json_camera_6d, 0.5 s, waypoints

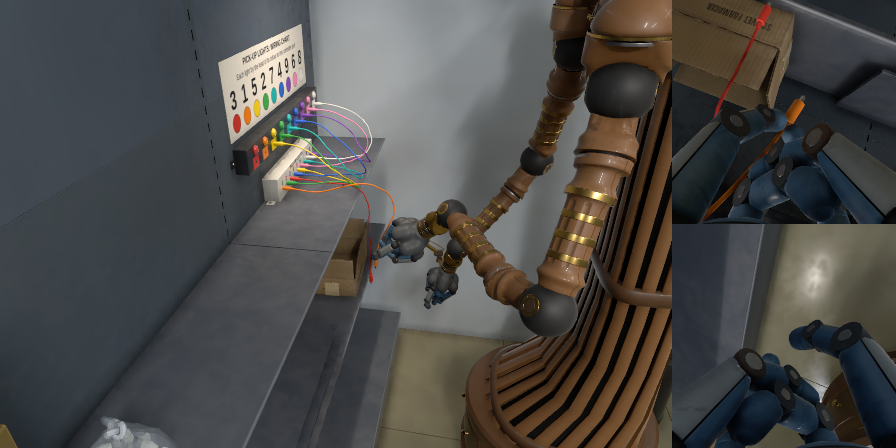R 385 318 2003, -24 81 54, 70 53 -48, 0, tips 0 28 136, 20 1 179, 0 -24 92, -20 0 178. L 132 95 1526, -64 43 63, 45 88 -14, 0, tips 0 -28 136, 10 0 178, 0 25 92, -10 0 178. Base. Camera 1641, -5 -88 -48
{"right": {"position": [0.385, 0.318, 2.003], "rotation": [0.677, -0.261, 0.688, 0.697, 0.530, -0.484], "gripper": 0.000, "thumb": [0.000, 0.028, 0.136], "index": [0.020, 0.001, 0.179], "middle": [0.000, -0.024, 0.092], "ring": [-0.020, 0.000, 0.178]}, "left": {"position": [0.132, 0.095, 1.526], "rotation": [0.617, -0.195, 0.762, 0.452, 0.881, -0.140], "gripper": 0.000, "thumb": [0.000, -0.028, 0.136], "index": [0.010, 0.000, 0.178], "middle": [0.000, 0.025, 0.092], "ring": [-0.010, 0.000, 0.178]}, "base": [0.000, 0.000, 0.000]}

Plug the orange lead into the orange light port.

{"right": {"position": [0.385, 0.318, 2.003], "rotation": [0.677, -0.261, 0.688, 0.696, 0.530, -0.484], "gripper": 0.000, "thumb": [0.000, 0.035, 0.122], "index": [0.020, 0.000, 0.179], "middle": [0.000, -0.023, 0.105], "ring": [-0.020, 0.000, 0.178]}, "left": {"position": [0.131, 0.003, 1.477], "rotation": [0.776, 0.108, 0.621, 0.223, 0.875, -0.430], "gripper": 0.000, "thumb": [0.000, -0.034, 0.122], "index": [-0.005, 0.000, 0.169], "middle": [0.000, 0.023, 0.104], "ring": [0.005, 0.000, 0.169]}, "base": [0.000, 0.000, 0.000]}
